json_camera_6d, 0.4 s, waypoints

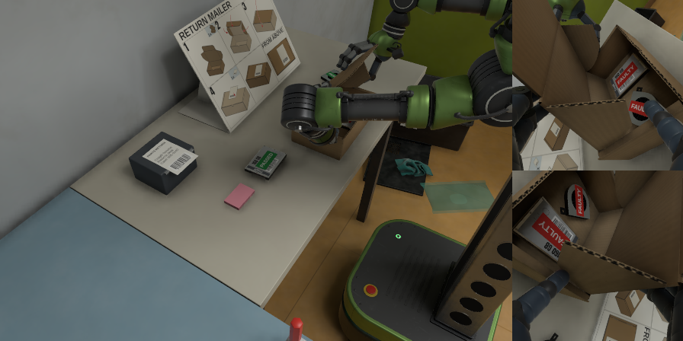R 263 -268 1137, -74 66 15, -57 -47 -68, 64, tips 0 -38 145, 12 44 146, -12 42 147. L 180 -149 1004, 32 -41 85, 31 90 31, 99, tips 0 58 146, 12 -58 146, -12 -57 147. Base. Camera 758, -3 -69 -72
{"right": {"position": [0.263, -0.268, 1.137], "rotation": [0.374, 0.583, -0.722, -0.566, -0.473, -0.675], "gripper": 0.064, "thumb": [0.000, -0.038, 0.145], "index": [0.012, 0.044, 0.146], "middle": [-0.012, 0.042, 0.147]}, "left": {"position": [0.180, -0.149, 1.004], "rotation": [0.895, -0.164, -0.416, 0.309, 0.899, 0.311], "gripper": 0.099, "thumb": [0.000, 0.058, 0.146], "index": [0.012, -0.058, 0.146], "middle": [-0.012, -0.057, 0.147]}, "base": [0.000, 0.000, 0.000]}

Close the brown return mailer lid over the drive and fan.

{"right": {"position": [0.258, -0.277, 1.151], "rotation": [0.371, 0.585, -0.721, -0.562, -0.477, -0.676], "gripper": 0.077, "thumb": [0.000, -0.054, 0.146], "index": [0.012, 0.037, 0.146], "middle": [-0.012, 0.042, 0.147]}, "left": {"position": [0.176, -0.157, 1.020], "rotation": [0.895, -0.156, -0.417, 0.304, 0.899, 0.316], "gripper": 0.123, "thumb": [0.000, 0.082, 0.138], "index": [0.012, -0.058, 0.146], "middle": [-0.012, -0.058, 0.147]}, "base": [0.000, 0.000, 0.001]}
